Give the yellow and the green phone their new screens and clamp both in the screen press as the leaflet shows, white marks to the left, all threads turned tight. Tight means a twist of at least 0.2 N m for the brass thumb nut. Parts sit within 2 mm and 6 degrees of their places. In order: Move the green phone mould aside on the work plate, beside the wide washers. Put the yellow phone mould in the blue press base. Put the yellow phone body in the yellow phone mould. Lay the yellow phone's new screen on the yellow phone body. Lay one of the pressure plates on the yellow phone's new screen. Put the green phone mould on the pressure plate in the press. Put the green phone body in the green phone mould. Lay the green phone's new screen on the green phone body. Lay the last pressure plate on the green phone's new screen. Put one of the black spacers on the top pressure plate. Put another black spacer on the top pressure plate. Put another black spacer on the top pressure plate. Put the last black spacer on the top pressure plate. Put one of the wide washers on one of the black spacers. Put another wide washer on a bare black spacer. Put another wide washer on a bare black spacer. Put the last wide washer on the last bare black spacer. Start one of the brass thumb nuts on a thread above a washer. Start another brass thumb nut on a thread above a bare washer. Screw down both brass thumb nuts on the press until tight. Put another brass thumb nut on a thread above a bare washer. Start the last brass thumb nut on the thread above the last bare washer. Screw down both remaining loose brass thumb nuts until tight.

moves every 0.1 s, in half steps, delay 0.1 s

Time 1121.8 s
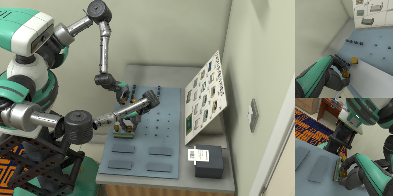C541 R475752486499600499416499554019t515529624i524561625m507564626r490540565l479539559e432688422 L464751534497600500432498426020t515470624i524434626m506435625r490460565l479461559e437661591

R498500498500612498500r500500497 L498502498498608498500r500500497e449570617
R498500498500612498500t499508498i499495498r500500497l500500498 L496502498498610498500t502490497i499504499r500500497l501500498e429576618
R498500498500610498500t499507498m500492497l500500498 L498502498496608498500l501500498e415574608
R500498498502606498500r500500497l500501498 L498500500498604500500r500500497l500500498e418560580
R500498498502592498500r500500497l501501498e475452477 L498500500498590498500r500500497l500500498
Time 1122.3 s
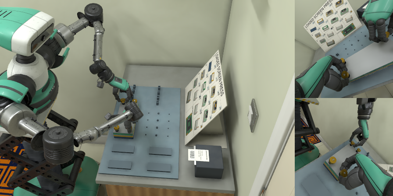C541 R474752487498600498490502600017t516531623i524561625m506564626r490540561l479540555e422684405 L464752534497600500400497507019t514469624i523435625m506435625r490460561l479461556e422675617

R500498496502576498500 L498502498498576498500
R500498496500566498500r500501497l500501498e498442512 L496502498498566500500r500499498l500499498
R500498496500562498500 L496500498498562500500
R498498496498560498500e507466520 L496500496498560500500
R498498496498560498500 L496500496500560500500r499499499l500499499
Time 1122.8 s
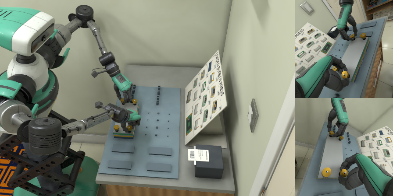C541 R474752487497600500561501579018t516531623i524561625m506565626r490541557l479541552e417666403 L464751534498600500432499574019t515470624i523436625m506436625r491459558l479460553e408680626

R498500494500560498500r499501499l500500499 L496500496500558500500
R498500494498566498500 L496500498500564500500e532514483
R498500496498578498500 L494502498500576500500m500503499r500499499l500499499e541528479
R500500496498586498500 L494502496500586500500e555530469
R500498496498596498500 L494500496498598502500
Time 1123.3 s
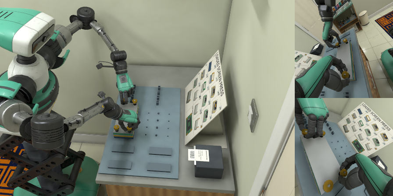C541 R474753488497600501596502529018t517531623i524562625m506565626r490542556l478542551e421667408 L464751534499600501487499599019t516470624i523436625m506436624r490458556l478458551e413685623

R498500494498606500500e552514577 L494500496498606502500
R498500494498612500500t497507499r500501500 L494500496498610502500
R498498494496612500500e549520593 L494500496500612500500e588506418
R496498494496612500500 L492500498500612500500
R494498494496612500500t497509497i499497499e534534583 L492500498502612500500t500490497r500499500e574502408
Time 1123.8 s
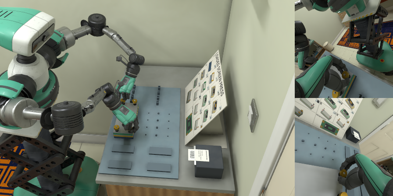C541 R475753488498600502584503446018t516529624i524560625m506563626r490543556l478542551e431670424 L465751534499600499568501574019t516470624i523436625m506437624r490458556l478458551e428687612

R494500496496612500500 L492500498502612500500e567492404
R492500496496604500500 L494500498502604500500e554488413
R492498496498566500500 L494500500502566500500
R492498498 L494498500504526500500
Lt498489497
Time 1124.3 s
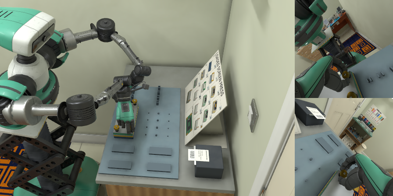C541 R476753487499600501510502401018t515528624i524560624m506563626r490543556l478542551e436677439 L464751534498600498600502494019t517471624i523435625m506437624r490457556l478458551e440685595

hold
Rt499508498i500498500m500495498 Lt498492498i500502500m500501500
Rt500502500i500499500m500498500 L492500502502500498500t500497500i500501500
R492498498500492500500t500499500i500501500m500501500 L492500502502492498500t500501500i500499500m500499500
R492498498500454500500t500499500m500501500 L494500502502454498500t500501500
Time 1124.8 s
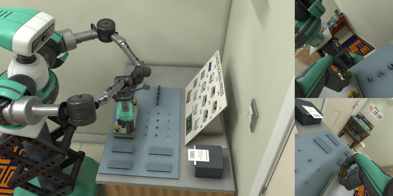C541 R476753487499600501508501400019t515528624i524560625m506563626r490543556l478542551e436677439 L464751534498600499600502492020t517471624i524435625m506437625r490457556l478458551e441685594

R494500500500412500500t499498500i500502500m500502500 L494500502502414498500t500501500i500497500m500497500e477508541
R494500500500392500500t499498500i500502500m500503500e483472446 L496500504502394500500t500501500m500497500
R494500500500388500500t499497500i500503500m500504500 L496502504502388500500t501500499
R494500500500386500500e468474425 L496502504502388500500
R494502500500386500500t500500499 L496502504502388498500
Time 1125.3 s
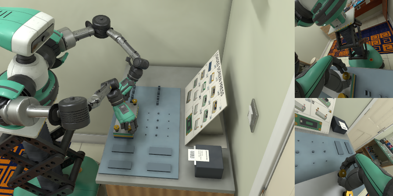C541 R475752487498600501572502430026t515524624i524564625m506566626r490543556l478542551e432671428 L464751533498600500580502559027t516475624i524433625m506434624r490457556l478458551e432685608

R494498500502386500500t500501500i500502500m500502500r500499501l500499501 L496500502502388498500e437496556
R494500500502388500500i500503500r500498502 L496502502502388498500
R494500498502398498500e460502439 L498500502500398498500
R496500498502406498500r500500502l501500502 L496500502500408498500m500499500r500501502l500501501
R496500500502416500500r500500502l501499503e480486483 L496502502500418500500t499500500i500499500m500498500l500502503e478494513
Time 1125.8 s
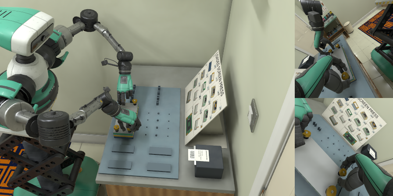C541 R474753487497600500598503521030t515524624i524567625m506569626r490541558l478541552e421668408 L464751534498600501495499600026t517475624i524432625m506434624r490457556l478458551e413685623

R496498500504428500500l501499503 L498500500500430498500t498501501m500498501r500502506l501502506
R496498500504438498500i500501500m500500499r500500502l500499504 L498500500500440498500i500499500r500501504l500501504
R498500500502442498500r500500502e504518496 L496500498500444498500i500499500m501499500l500500502
R498502498502442498500 L496502498500442500500r500500502l500500502
R496502500502440500500r500500502l501500502 L496502498500440500500m500499500
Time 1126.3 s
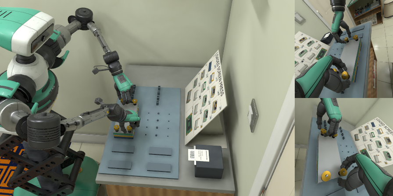C541 R474752487498600499561502579030t515524624i524569625m506569625r490541561l478539557e416668402 L464751534498600500432499574029t515476624i524431625m506431625r490459562l478460556e408685627

R496502500500438500500r500500502 L498502500500438500500r500500502
R496500500500432500500r500500502 L498500500500434500500r500500502l500500501
R496500500502418500500r500500502l500500501 L498502498502420500500r500500502
R496502500502402500500r500500502l500500501e545562549 L498502498502404500500l501500501e594494435
R498502500502394500500 L498502498502394500500r500500502
